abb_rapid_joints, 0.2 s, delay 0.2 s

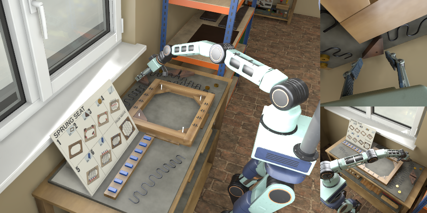R joints 33 83 12 34 9 26 -32, 807 -370 51, 63 -12 -77, 18 98 0, 83. Torso joints 410. Base. Camera 138 1141 1070, 27 -75 -60, -93 -38 5
MoveAbsJ [32.9,83.2,12.0,34.5,8.9,25.8,-31.6], vmax, fine, tool0;
g_MoveTo 82.7;
Set_torso [410.3];
Set_base [0.0,0.0,0.0];

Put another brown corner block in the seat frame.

g_MoveTo 63.6;
Set_base [-0.2,0.1,0.0];
